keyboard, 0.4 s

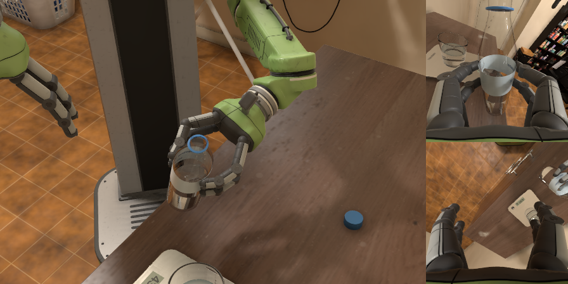R -279 461 558, 0 100 0, 99 0 16, 126, tips 18 -74 147, 18 74 147, -18 74 147, -18 -74 147. L -59 621 629, -69 26 -67, -72 -36 60, 50, tips 18 33 146, 18 -33 146, -18 -35 146, -18 34 146. Camera 770, -3 67 75, 100 4 0

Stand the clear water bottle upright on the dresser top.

L> d15 f10 w16 k13 l7 x15
